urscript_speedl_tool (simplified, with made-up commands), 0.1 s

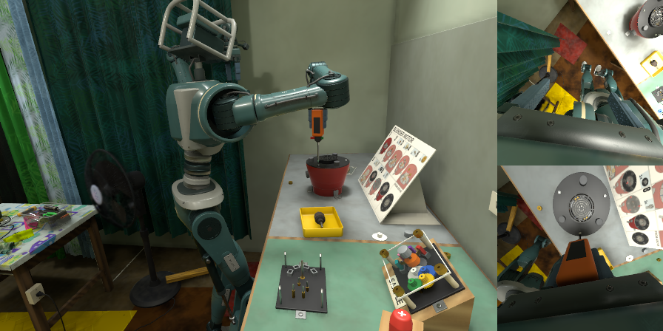R 260 223 1158, 0 100 0, 90 0 -43, 42. L -72 18 1406, 0 100 0, 39 0 -92, 110. Base. Camera 541, -2 30 95, 100 8 0

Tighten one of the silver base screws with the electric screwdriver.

right: speedl(in_tool([0.010, 0.002, 0.060, 0.00, 0.00, 0.00]), a=5)
right: rq_move(181)
left: speedl(in_tool([0.000, 0.000, 0.000, 0.00, 0.00, 0.00]), a=5)
left: rq_move(0)
set_base([0.000, 0.000, 0.00])
